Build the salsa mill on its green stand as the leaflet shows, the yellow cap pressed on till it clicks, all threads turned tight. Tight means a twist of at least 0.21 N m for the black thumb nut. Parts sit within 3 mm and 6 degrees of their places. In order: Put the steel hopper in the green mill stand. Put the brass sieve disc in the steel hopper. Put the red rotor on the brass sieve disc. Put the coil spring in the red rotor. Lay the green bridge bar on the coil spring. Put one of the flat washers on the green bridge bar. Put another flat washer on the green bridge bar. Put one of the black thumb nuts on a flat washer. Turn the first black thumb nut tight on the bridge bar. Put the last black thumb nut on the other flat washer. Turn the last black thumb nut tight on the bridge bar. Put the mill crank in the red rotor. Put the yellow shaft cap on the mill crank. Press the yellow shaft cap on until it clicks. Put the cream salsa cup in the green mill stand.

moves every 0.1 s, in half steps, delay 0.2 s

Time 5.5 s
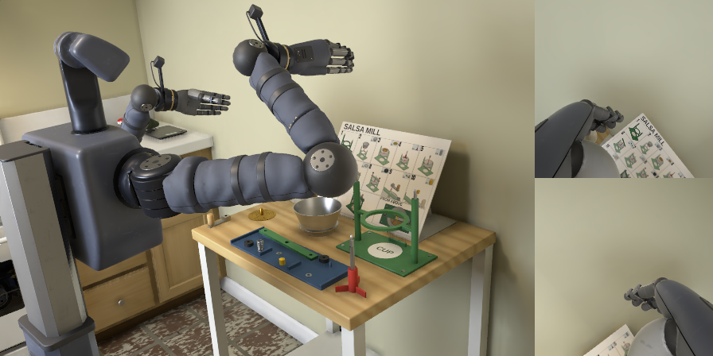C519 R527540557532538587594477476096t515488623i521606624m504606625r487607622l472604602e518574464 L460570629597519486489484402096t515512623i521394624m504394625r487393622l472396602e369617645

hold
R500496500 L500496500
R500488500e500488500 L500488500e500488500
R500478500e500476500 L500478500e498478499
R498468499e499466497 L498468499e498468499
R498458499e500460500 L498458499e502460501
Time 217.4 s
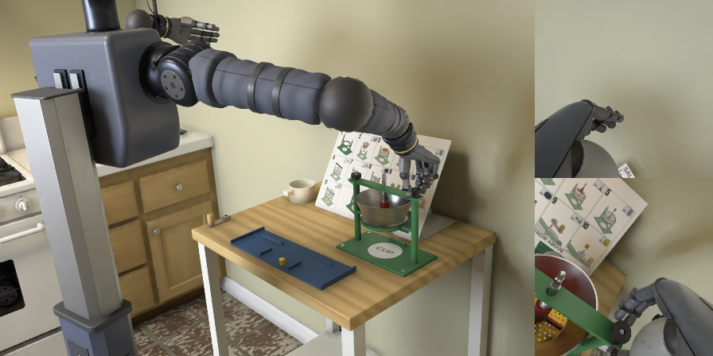C519 R579622553500600500572500570031t515524624i524570625m506570625r490541563l478539558e527546469 L457522653598519499502484401096t515512623i521394624m504394625r487393622l472396602e364568656

hold
hold
R500500500500506500500t500507500i500492500m500492500r500499501l500500501
R500500500500516500500t500511500i500488500m500488500
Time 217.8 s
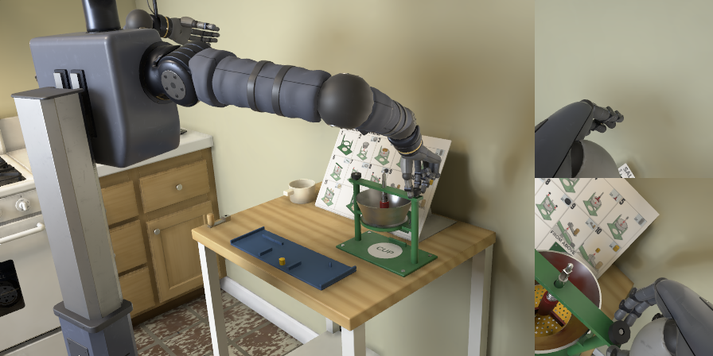C519 R579622553500600500568500573031t515524624i524570625m506570625r490541565l478539559e527546469 L457522653598519499502484401096t515512623i521394624m504394625r487393622l472396602e364568656

R497500501500540500500t500511500
R497502501500564500500t501503499i499499499m500499499r500500499l501500499
R498502499500580500500t503511496i498497497m499496496r500500497l501500497
R498502499500588500500t504519493i498493496m499493495
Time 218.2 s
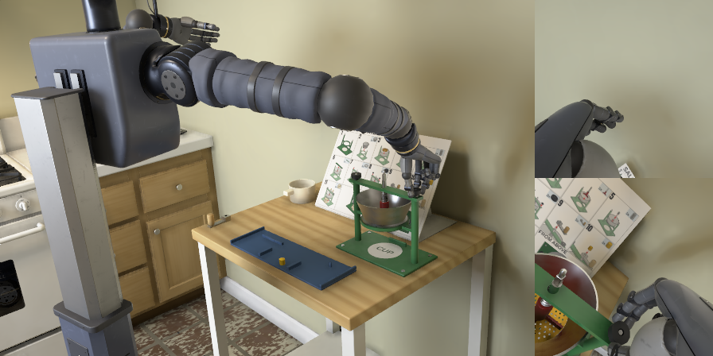C519 R579622553500600500582500557021t514528625i525563627m507564627r490540566l478539560e527549470 L457522653598519499502484401096t515512623i521394624m504394625r487393622l472396602e364568656

R500500500500590500500t503518494r500500497l501500497
R500498500498592499500t503518494i498489497m500490496r500500497l500500497
R500498500498592499500
R502498501498590499500m500491497r500500497l500500498e505558583
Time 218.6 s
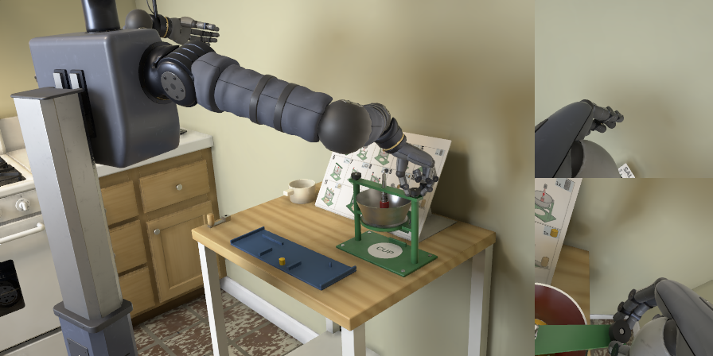C519 R579622553500600501599500486019t515530624i524565625m506564625r491540562l479539556e527565480 L457522653598519499502484401096t515512623i521394624m504394625r487393622l472396602e364568656

R499498502499578502500r500500497l500501498
R499498502499562502500
R500498500498538499500r499501498l500501498
R500498500498516499500
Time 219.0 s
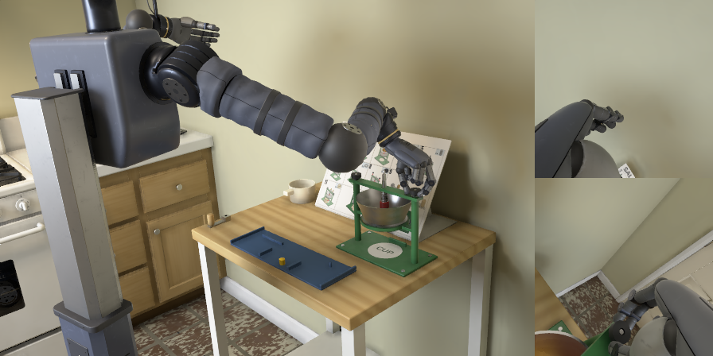C519 R579622553500600501578501438019t515530624i524564625m506564625r491540559l479540554e527575496 L457522653598519499502484401096t515512623i521394624m504394625r487393622l472396602e364568656

hold
Rr500501499l500501499
hold
hold
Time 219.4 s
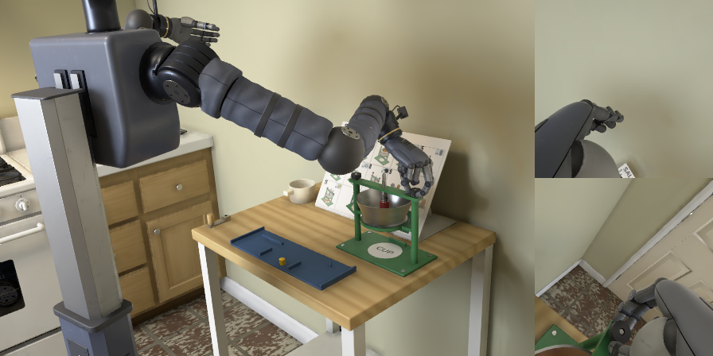C519 R579622554500600500570500429019t515530624i524564625m506564625r490542557l478542551e527576498 L457522653598519499502484401096t515512623i521394624m504394625r487393622l472396602e364568656

Rr500501499
hold
R500496500
Rr500501499
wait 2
R500498500500494500500t502512497i499493498m500494498
R500498500500482500500t500503500i500498500m500499500
R500496500500454500500t500499500i500501500m500501500
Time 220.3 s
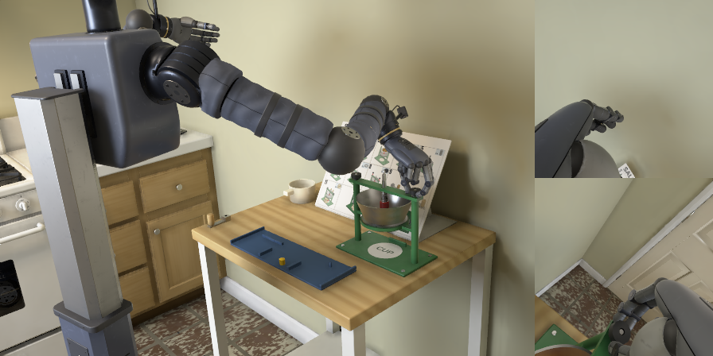C519 R579622553500600500573500432020t515530624i524564625m506564625r490543556l478542551e527576498 L457522653598519499502484401096t515512623i521394624m504394625r487393622l472396602e364568656

R500498500500426500500t500498500i500503500m500502500
R501500498502414501500t500497499i500504499m500503499e500440416
R499500497502412501500i500504500m500503500
R498500496500410500500t499498499m500503500
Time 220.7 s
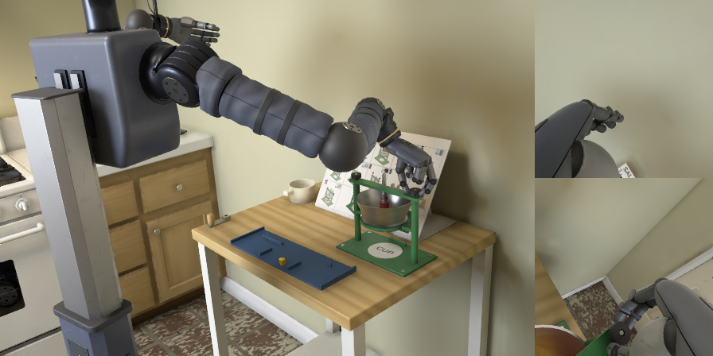C519 R579622554500600500596500471025t515526624i524567625m506566625r490543556l478542551e528568484 L457522653598519499502484401096t515512623i521394624m504394625r487393622l472396602e364568656

R498500499500410500500t500499500m500502500r500499501l500500501
R500500500502410501500r500498504
R500502500501414503500t500499501r500499504l501498505
R501500498502428501500m501501500r500499507l500499503
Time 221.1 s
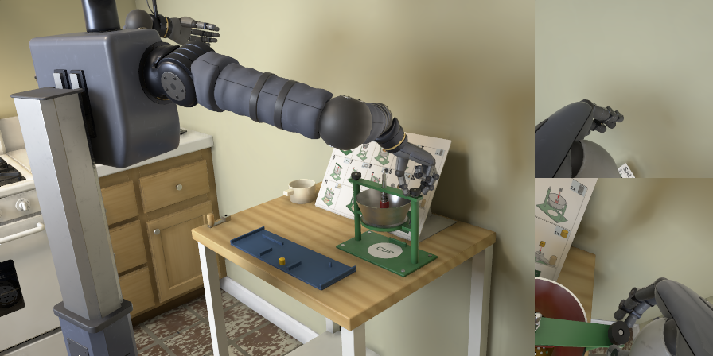C519 R579622553500600499592500538030t515524624i524569625m506569625r490542557l478542552e527553471 L457522653598519499502484401096t515512623i521394624m504394625r487393622l472396602e364568656

R503500499503446499500l501497504
R501500498500470500500r500499504l501498503
R501500498500490500500
Rr500500502l500500502
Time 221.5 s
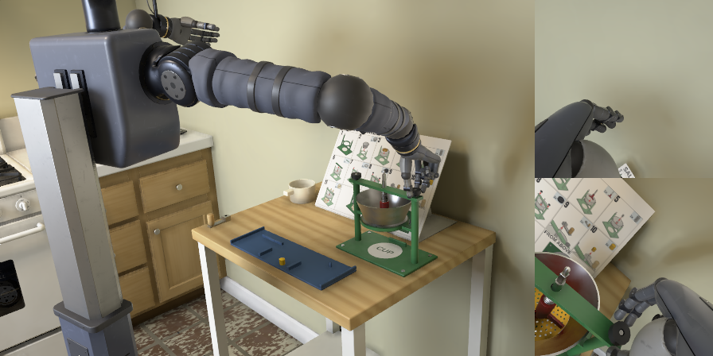C519 R579622553500600499569500573031t515524624i524569625m507570625r490540564l479538557e527547469 L457522653598519499502484401096t515512623i521394624m504394625r487393622l472396602e364568656

hold
hold
Rl500501501
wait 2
R497502501
hold
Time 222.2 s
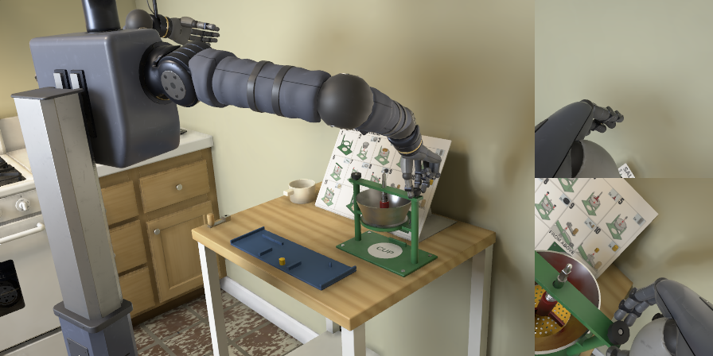C519 R579622553500600500569500572031t515524624i524569625m507570625r490540566l479539559e527546469 L457522653598519499502484401096t515512623i521394624m504394625r487393622l472396602e364568656

R500500500
hold
R500498500500502500500t500509500i500492500m500492500
R499500502500508500500t500513500i500488500m500488500
R497500501500528500500t500509500i500491500m500491500
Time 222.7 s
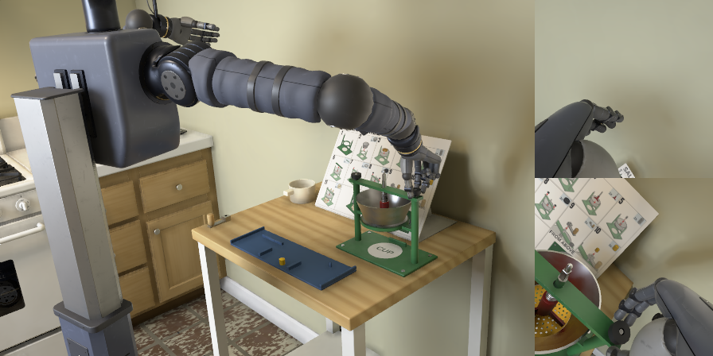C519 R579622553500600500570500571024t515527625i524566626m507566625r490540566l479539559e527546469 L457522653598519499502484401096t515512623i521394624m504394625r487393622l472396602e364568656

R498502499499556502500t501504498i499499499m500501499
R498504499500576500500t503512495i498496497m499498496r500500497l500500498
R498502499500586500500t505519492i497493496m499494495l501500497
R500500500500590500500t504518494i498491497
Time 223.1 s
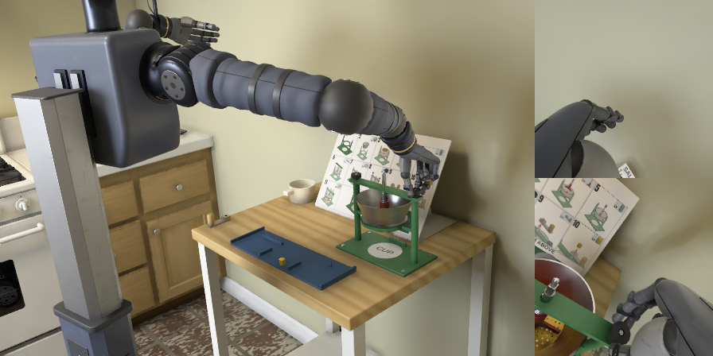C519 R579622553500600500594500535020t513530624i524565625m506565624r490540565l479539558e527551471 L457522653598519499502484401096t515512623i521394624m504394625r487393622l472396602e364568656

R500498500498590499500i498489497m500492498r500500497l501501497
R500498500498590499500
R501498503498590499500t503516495m500493498r500500497l500500498
R499498502498584499500r500500497l500500498
